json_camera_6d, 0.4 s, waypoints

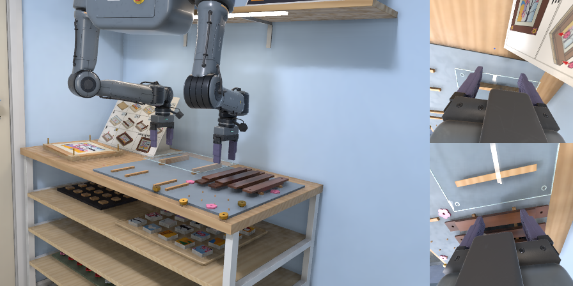R 36 58 1488, -6 98 18, 63 -10 77, 80. L -229 1 1700, -6 98 18, 63 -10 77, 80. Base. Camera 402, 6 -98 -18
{"right": {"position": [0.036, 0.058, 1.488], "rotation": [-0.772, -0.165, 0.613, 0.632, -0.103, 0.768], "gripper": 0.080}, "left": {"position": [-0.229, 0.001, 1.700], "rotation": [-0.772, -0.158, 0.616, 0.633, -0.101, 0.768], "gripper": 0.080}, "base": [0.000, 0.000, 0.000]}

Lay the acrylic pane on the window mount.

{"right": {"position": [0.032, 0.075, 1.494], "rotation": [-0.771, -0.164, 0.615, 0.633, -0.103, 0.767], "gripper": 0.080}, "left": {"position": [-0.228, 0.019, 1.701], "rotation": [-0.772, -0.157, 0.616, 0.633, -0.101, 0.767], "gripper": 0.080}, "base": [0.000, 0.000, 0.000]}
